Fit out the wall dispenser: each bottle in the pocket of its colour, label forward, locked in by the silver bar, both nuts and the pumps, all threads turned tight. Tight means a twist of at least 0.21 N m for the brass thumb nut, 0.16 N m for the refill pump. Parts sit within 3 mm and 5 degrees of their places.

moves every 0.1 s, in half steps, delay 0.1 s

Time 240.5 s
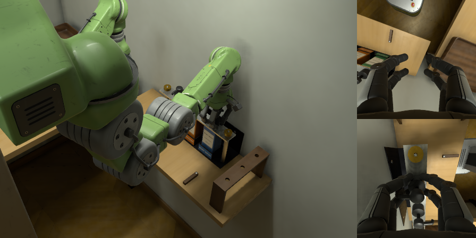C545 R543733482500600500426500433010t519488646i518514646m482515646r482486646e502668416 L458715519500600500412500548035t519526646i518475647m482475647r482525646e418681459

Ri500469482m500469483
R500496497500506500500r500531482
R500496497500514500500t498517490
R499496498502532499500
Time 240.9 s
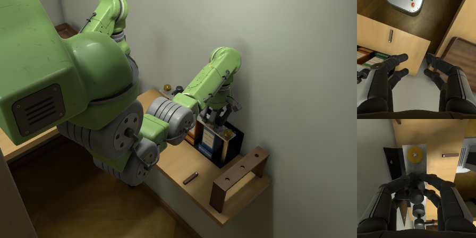C545 R543733482500600500424500435004t520492644i518512645m482514645r482487645e502668416 L458715519500600500412500548035t519526646i518475647m482475647r482525646e417681459

R499496498502552499500
R499496498500578500500
R500496497500598500500
R500496497500610500500
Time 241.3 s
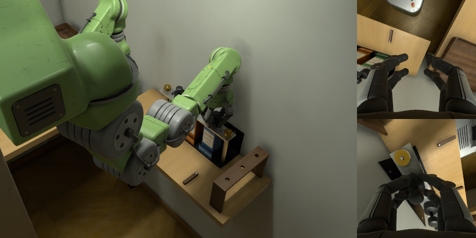C545 R543733482500600500403500476004t520492644i518512645m482514645r482487645e502670416 L458715519500600500412500548035t519526646i518475647m482475647r482525646e418681459

R500498497500612500500
R502498499500612500500
R502496499500612500500
R500496497500612500500
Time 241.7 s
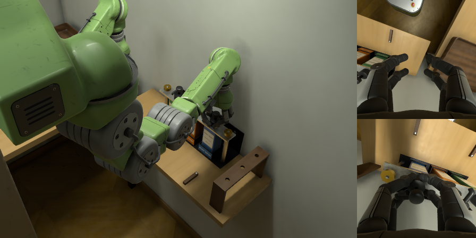C545 R543733482500600500416500555004t520492644i518512645m482514645r482487645e502673416 L458715519500600500412500548035t519526646i518475647m482475647r482525646e417681459

R502498499500612500500
R500496497500614500500
R500496497500614500500
R500498497500612500500
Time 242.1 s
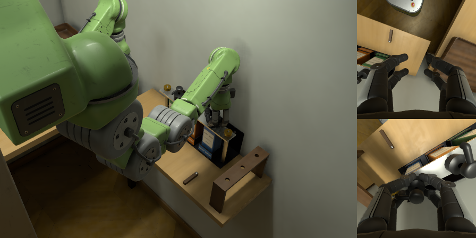C545 R543733482500600500485500599003t520493644i518512645m482514645r482487645e502675416 L458715519500600500412500548035t519526646i518475647m482475647r482525646e418681459

R502496496500612500500
R502496496501612502500
R502496496501604502500
R502496496500566500500
